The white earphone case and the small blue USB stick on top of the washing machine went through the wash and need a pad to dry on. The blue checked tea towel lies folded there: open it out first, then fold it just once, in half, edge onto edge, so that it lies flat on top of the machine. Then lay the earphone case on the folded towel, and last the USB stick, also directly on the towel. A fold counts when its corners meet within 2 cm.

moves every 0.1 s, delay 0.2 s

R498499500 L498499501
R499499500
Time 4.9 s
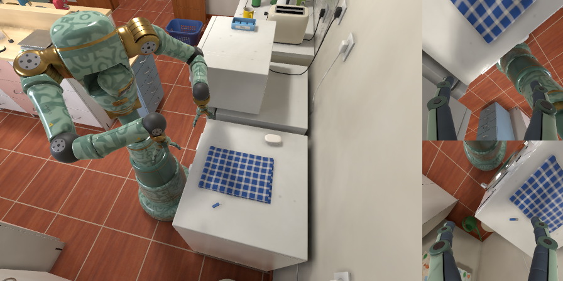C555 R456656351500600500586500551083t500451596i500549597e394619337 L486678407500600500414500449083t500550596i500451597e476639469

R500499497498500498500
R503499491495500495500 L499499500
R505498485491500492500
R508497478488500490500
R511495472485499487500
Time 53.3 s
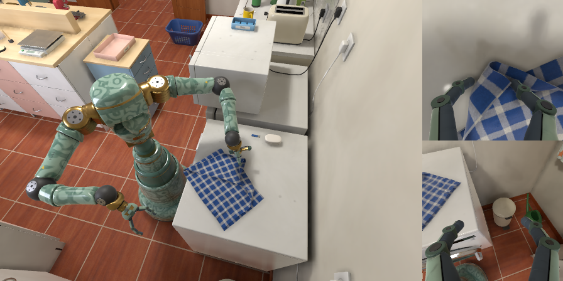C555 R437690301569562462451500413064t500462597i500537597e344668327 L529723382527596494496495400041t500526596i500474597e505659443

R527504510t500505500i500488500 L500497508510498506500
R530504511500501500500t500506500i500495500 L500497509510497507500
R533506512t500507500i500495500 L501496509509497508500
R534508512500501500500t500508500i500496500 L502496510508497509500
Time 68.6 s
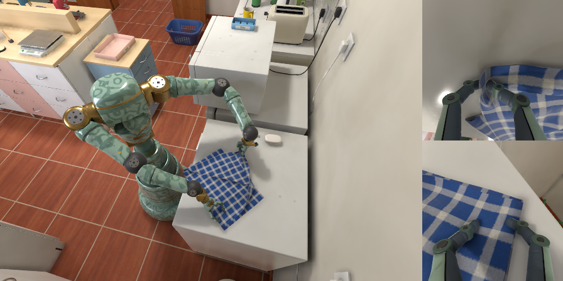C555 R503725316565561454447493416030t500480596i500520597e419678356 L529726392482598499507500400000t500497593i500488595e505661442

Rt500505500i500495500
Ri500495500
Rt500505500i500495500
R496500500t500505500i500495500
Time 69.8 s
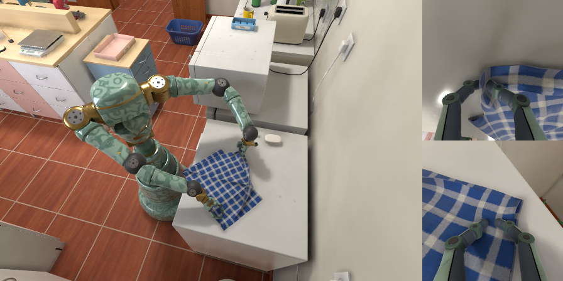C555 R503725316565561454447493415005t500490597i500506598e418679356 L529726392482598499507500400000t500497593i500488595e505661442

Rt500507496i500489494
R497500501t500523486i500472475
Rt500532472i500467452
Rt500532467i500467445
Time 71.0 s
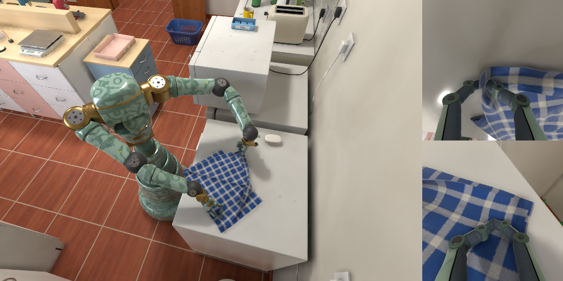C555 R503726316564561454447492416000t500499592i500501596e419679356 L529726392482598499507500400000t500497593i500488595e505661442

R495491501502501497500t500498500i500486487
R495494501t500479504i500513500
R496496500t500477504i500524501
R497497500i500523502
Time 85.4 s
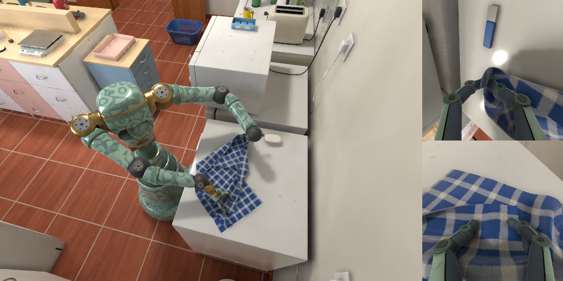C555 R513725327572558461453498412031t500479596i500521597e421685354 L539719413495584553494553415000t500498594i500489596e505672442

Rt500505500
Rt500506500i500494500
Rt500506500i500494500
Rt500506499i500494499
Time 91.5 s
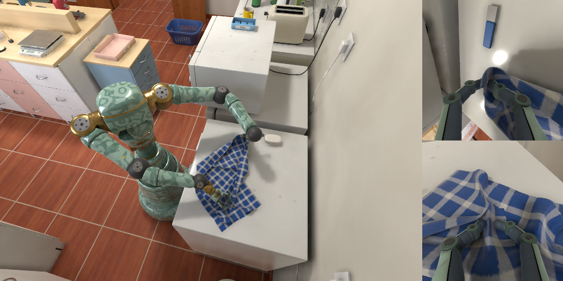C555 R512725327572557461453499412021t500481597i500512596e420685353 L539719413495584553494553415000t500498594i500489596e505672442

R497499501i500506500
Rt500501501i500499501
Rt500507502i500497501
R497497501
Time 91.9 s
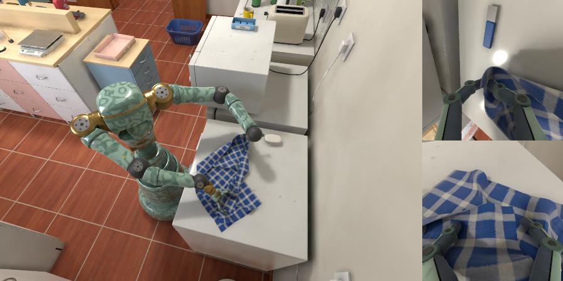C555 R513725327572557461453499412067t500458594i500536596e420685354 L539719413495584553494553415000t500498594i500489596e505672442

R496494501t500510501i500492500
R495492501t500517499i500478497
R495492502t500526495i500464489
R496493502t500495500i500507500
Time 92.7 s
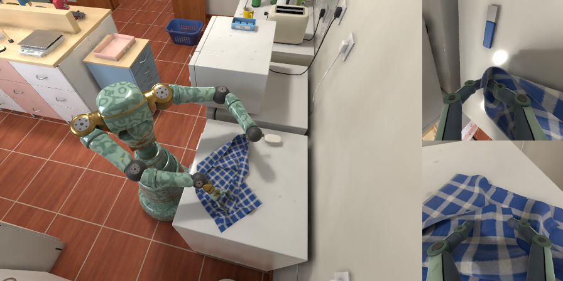C555 R512722328572557461453499412046t500470596i500526597e419684351 L539719413495584553494553415000t500498594i500489596e505672442

R497499499502501499500 L499496501
R497500498504501498500 L499492502
R497501496506500497500 L499488502
R498501495507500496500 L500486502
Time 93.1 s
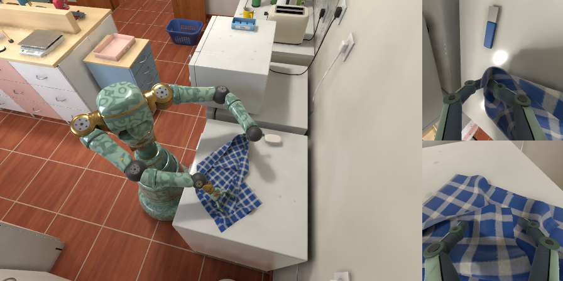C555 R512723327572557462453501412056t500466596i500533597e418684350 L539718413495584553494553416000t500498594i500489596e505672442

R498502496505500496500 L500485502
R498502499503500498500 L500486502
R497502500 L499489502
R498501501 L499492502e501495498
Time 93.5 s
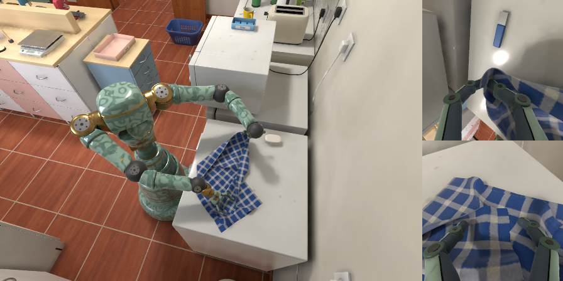C555 R512724325575557466453510412056t500466596i500533597e418685350 L539713414495584553494553415000t500498594i500489596e505671443

L499495501e500495499
hold
hold
hold
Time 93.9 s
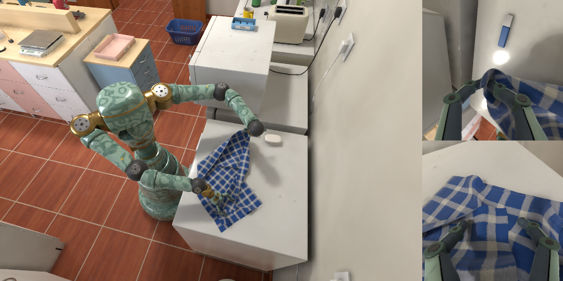C555 R512725325575557467453511412056t500466596i500533597e419685351 L540710415495584553494553415000t500498594i500489596e505669444

hold
hold
R497499501
R497500501
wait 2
R496499500
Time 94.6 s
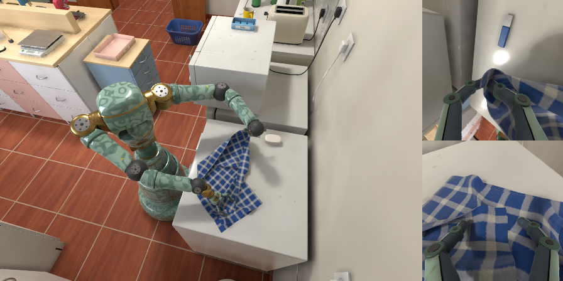C555 R512725325575557467453511412056t500466596i500533597e419685351 L540710414495584553494553416000t500498594i500489596e505669444

R495499497
R494499494
R493499491
R492500489
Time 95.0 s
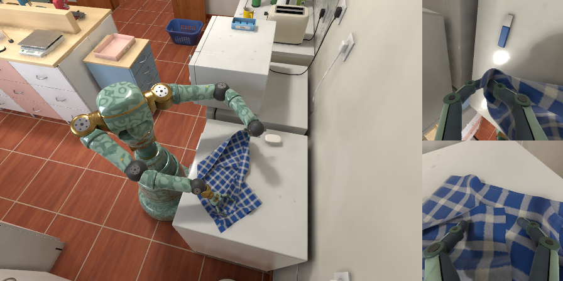C555 R511725324575557467453510412056t500466596i500533597e418685351 L540710414495584553494553415000t500498594i500489596e505669444

R492499488
R492499489
R493499490i500504500
R494499493
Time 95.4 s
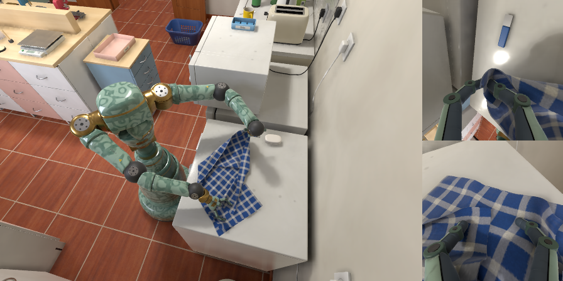C555 R509725319575557466453510412054t500466596i500531597e417685349 L540710414495584553494553415000t500498594i500489596e505669444

R495499496i500505500
R495499498
Ri500506500
hold
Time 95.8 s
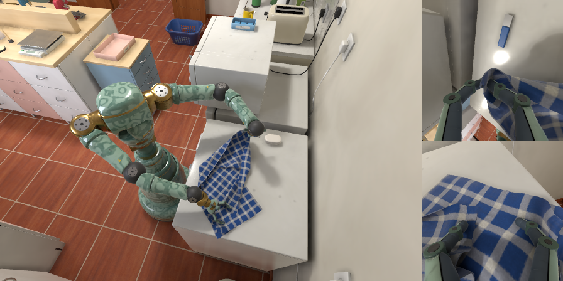C555 R508725316575557466453510412054t500466596i500531597e417685349 L540710414495584553494553415000t500498594i500489596e505669443

hold
Ri500505500
Ri500505500
R496499502
R494499503i500505500
R491500504
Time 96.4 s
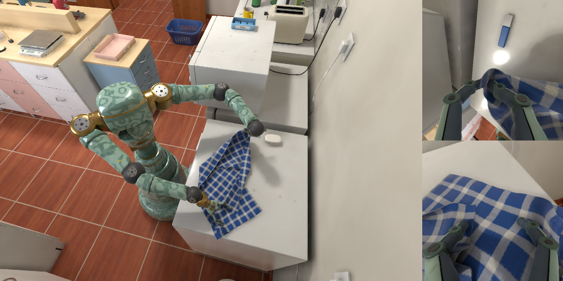C555 R508725316575557466453510412056t500466596i500533597e417685348 L540710414495584553494553415000t500498594i500489596e505669443

R489500505
R489499506
R492498505
R496494504i500501499
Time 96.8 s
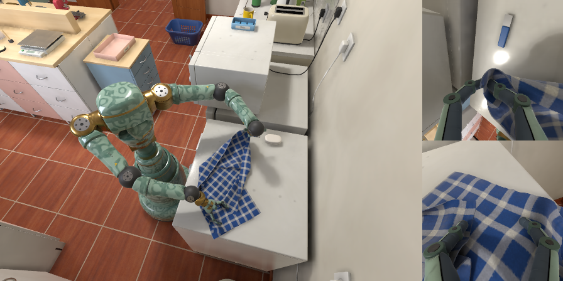C555 R505725317575557466453510412058t500466596i500536597e413686344 L540710414495584553494553415000t500498594i500489596e505669443

R500489505500499500500
R503488509498498501500i500498500
R507491515496498503500i500497500
R510494518495498503500
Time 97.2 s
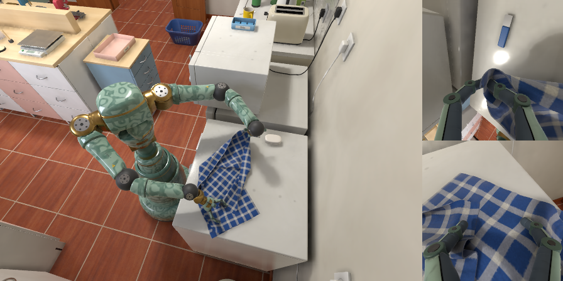C555 R505722318575557467454510412060t500466596i500537596e410686342 L540710414495584553494553415000t500498594i500489596e505669444

R510497518495498503500
R508499516496499503500
R505501513
R503502510
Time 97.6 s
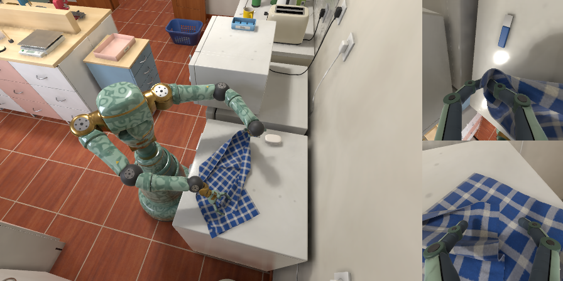C555 R509721325573558465456502410057t500466596i500534596e415684346 L540710415495584553494553415000t500498594i500489596e505669444

R501502506
R500500504
hold
R498499501
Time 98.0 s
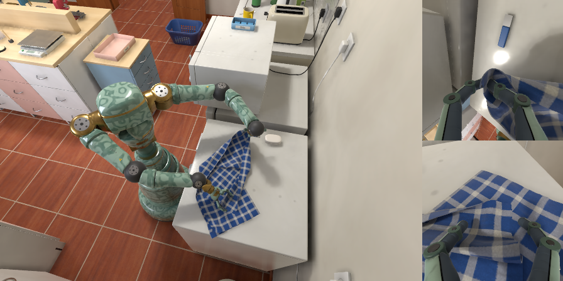C555 R512722329573559464456500410057t500466596i500534596e418684349 L540710414495584553494553415000t500498594i500489596e505669444

hold
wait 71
R499499500498500496500t500509500i500489500
R500500500497500493500t500510500i500487500
R501500499t500509500i500487500
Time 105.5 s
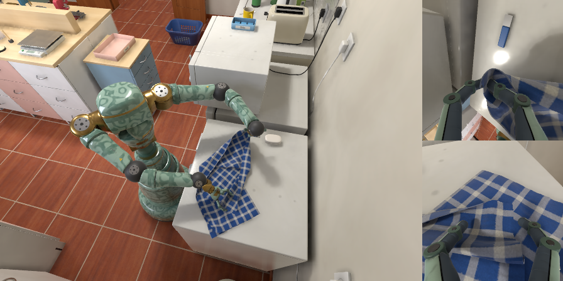C555 R512722329573559464456500410057t500466596i500534596e418684350 L540710414495584553494553415000t500498594i500489596e505669444

R501500499499500498500t500506500i500495500
Ri500496500
Rt500504500
Rt500510498i500484496
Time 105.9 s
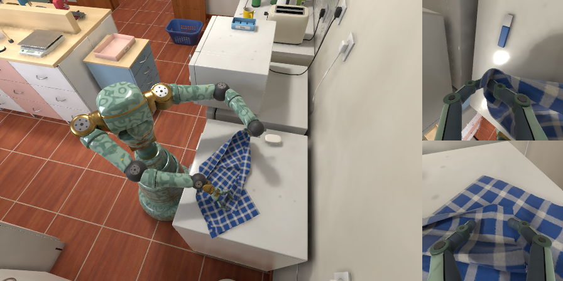C555 R513722328576553463456501410034t500477596i500521597e418685351 L540710414495584553494553415000t500498594i500489596e505669444

Rt500502500i500499500
Rt500512497i500483495
Rt500497501i500506502
R498499501
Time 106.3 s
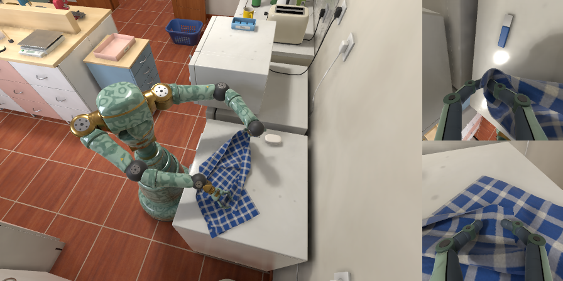C555 R513722328576553463456501410018t500484595i500513595e418686351 L540710414495584553494553415000t500498594i500489596e505669444

R498500501
R498502501
R498503500i500502500
R499504500
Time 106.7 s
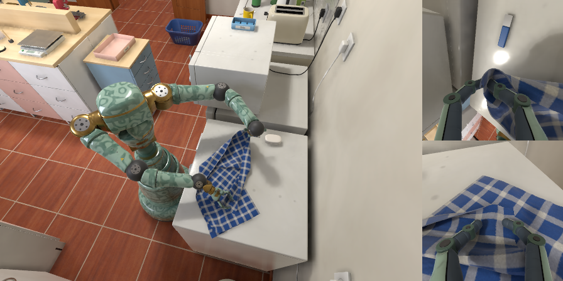C555 R513723328576553463456501410024t500482596i500517597e419686351 L540710414495584553494553415000t500498594i500489596e505669444

R498504500
R498502501
hold
hold
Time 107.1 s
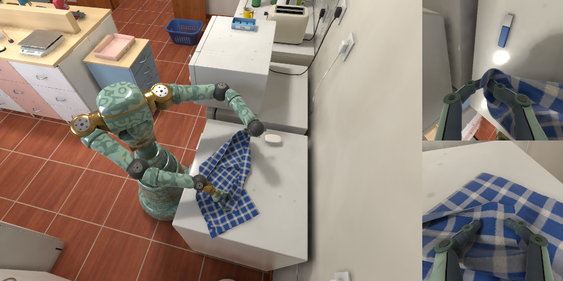C555 R514725328576553463456500410027t500481596i500519597e420686353 L540710414495584553494553415000t500498594i500489596e505669444

R497499501
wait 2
Rt500505500i500495500
hold
Rt500505500i500495500
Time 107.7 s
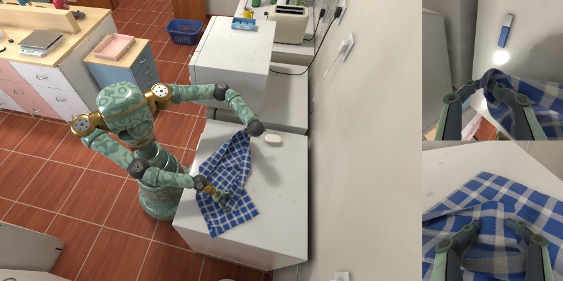C555 R514725328576553463456501410027t500481596i500519597e420686354 L540710414495584553494553415000t500498594i500489596e505669444

Rt500505500i500495500
Rt500505500i500495500
Rt500505500i500495500
Rt500505500i500494500
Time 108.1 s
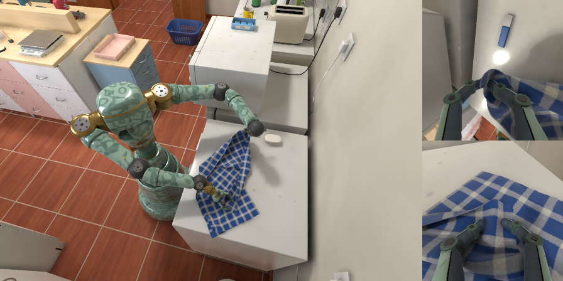C555 R514725328576553463456501410015t500488596i500513597e420686354 L540710414495584553494553415000t500498594i500489596e505669444

Rt500506500i500494500
Rt500506500i500494500
Rt500507499i500493499
Rt500507499i500492499
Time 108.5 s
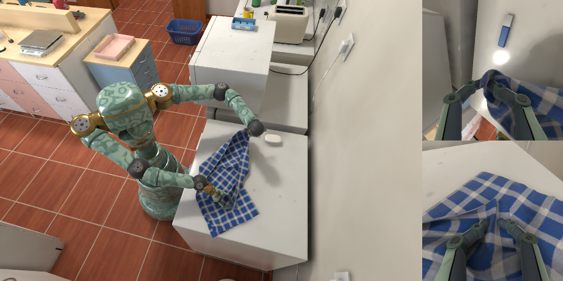C555 R514725328576553463456501410006t500492597i500509598e420686354 L540710414495584553494553415000t500498594i500489596e505669444

Rt500508499i500491499
Rt500505499i500492499
Ri500494497
Rt500521487i500471480
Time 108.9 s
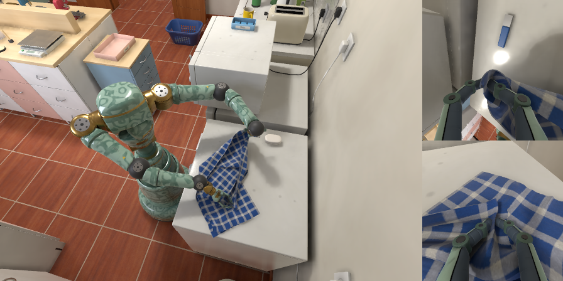C555 R514725328576553463456501410001t500495598i500507599e420686354 L540710414495584553494553415000t500498594i500489596e505669443

Rt500532472i500460456
Rt500536458i500461436
Rt500535459i500461437
hold
Ri500461439
Rt500535462i500460441
hold
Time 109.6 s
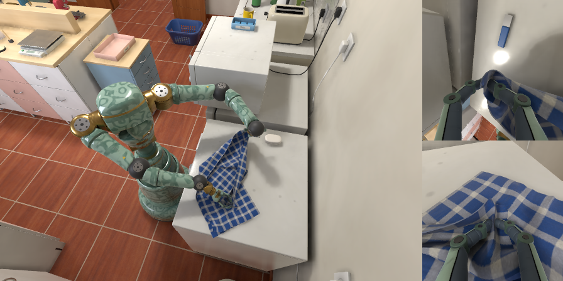C555 R514725328576553463456501410000t500496596i500506597e420686354 L540710414495584553494553415000t500498594i500489596e505669443

Rt500536463
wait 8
R497496501 L499499499499500500500
R496494501 L500498496497502500500
R494490499 L503496490495504499500
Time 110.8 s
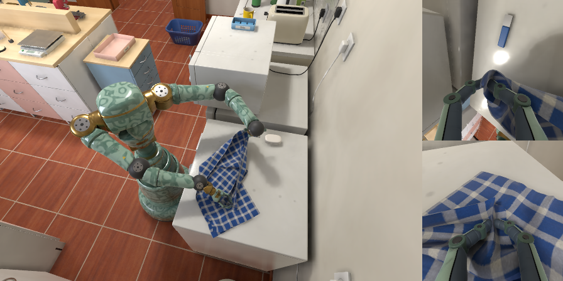C555 R514725328576553463456501410000t500495596i500506596e420686354 L540710414495584553494553415000t500498594i500489596e505669444

R492486498500500500500 L505495485492506498500
R489484495501500501500 L508494480489508499500
R486484494501501502500 L510494476488509499500
R485484492501501502500 L512493474487510499500
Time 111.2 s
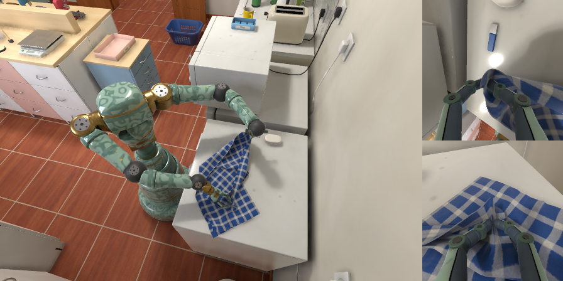C555 R512721327576553463456501410000t500495596i500506596e418685350 L542709409500589545489545411000t500498594i500489596e505668442

R484485492501501502500 L512493473486511498500
R485486492500501502500 L511493475487510498500
R487487493500502501500 L509493478488508499500
R490490494501501501500 L507495484491506500500
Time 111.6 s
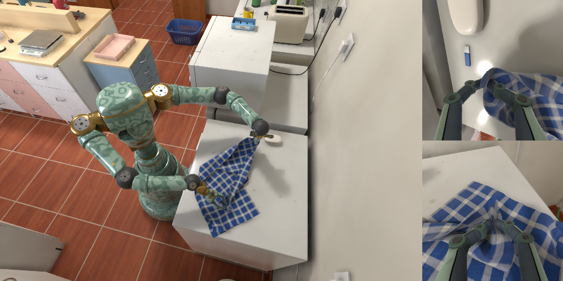C555 R506715323574556462454500411000t500495596i500506596e412682342 L548707398507596527476528407000t500498594i500489596e506668437

R493493497 L504497490494504499500
R495497499
L499498499499501500500
hold
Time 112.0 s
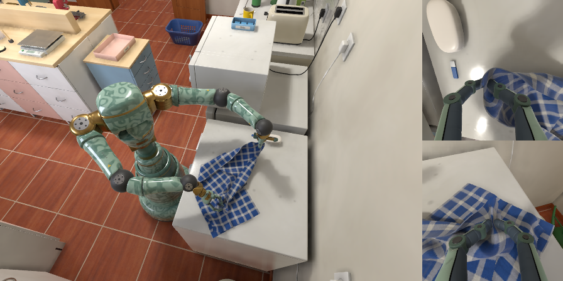C555 R503712321573557462454500411000t500495596i500506596e409680338 L551706391509598515469517407000t500498594i500489596e506668434

hold
L498499501
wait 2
L497499501
hold
L498499501
